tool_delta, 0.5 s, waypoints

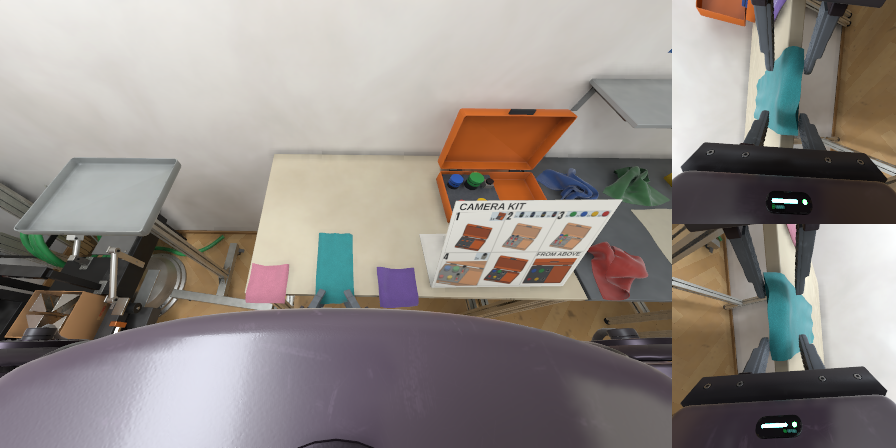R 37 728 147, -40 33 86, 1 -93 36, 42. L -45 727 148, 41 33 85, 0 93 -36, 42. Base. Head 0 60. Camera 727, 0 87 50, 100 0 0

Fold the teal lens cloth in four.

R502505496500500500484 L502497496500500500482 B500500500
